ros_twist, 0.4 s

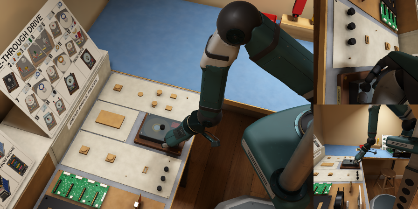R 304 323 44, 39 -18 -90, 0 98 -19, 13, tips 17 27 106, 17 66 108, 6 44 74. Base. Camera -340 606 1145, 59 -19 -79, -31 -95 0

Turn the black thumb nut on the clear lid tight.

twist: {linear: {x: 0.000, y: 0.000, z: 0.000}, angular: {x: 0.00, y: 0.00, z: 0.00}}
gripper: {position: 0.004}
thumb: {thumb_x: 0.001, thumb_y: 0.016, thumb_z: -0.003}
index: {index_x: 0.004, index_y: -0.024, index_z: -0.006}
middle: {middle_x: 0.000, middle_y: 0.000, middle_z: 0.000}
cmd_vel: {linear: {x: 0.000, y: 0.000}, angular: {z: 0.000}}
